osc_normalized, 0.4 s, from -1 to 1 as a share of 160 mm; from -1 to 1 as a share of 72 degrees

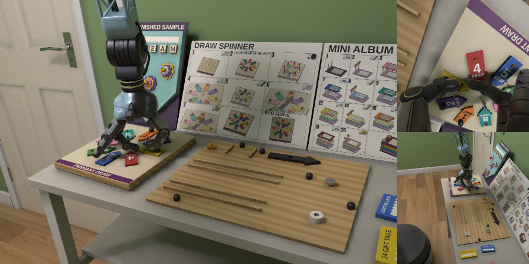R 677 -67 39, 1 1 -100, -31 95 0, 16, tips 0 -20 154, 30 122 159, 0 20 160, -30 124 157. Camera -135 -589 495, 84 36 -40, 36 -93 -8

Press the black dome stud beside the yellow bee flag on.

[0.000, 0.003, 0.110, 0.000, 0.000, 0.000, 0.67, 0.000, -0.015, 0.014, 0.000, 0.000, 0.000, 0.000, 0.000, 0.000, 0.000, 0.000, 0.000]
